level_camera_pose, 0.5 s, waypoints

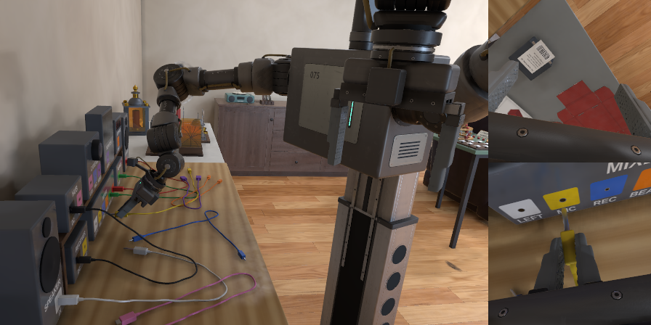R -335 483 994, -68 73 -11, -16 0 99, 14. L 172 120 412, 0 100 0, 77 0 -64, 110. Base. Camera 534, 2 29 96, 100 -6 0
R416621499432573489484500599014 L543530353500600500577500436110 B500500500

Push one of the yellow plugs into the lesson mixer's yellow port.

R411621498434574489484500599000
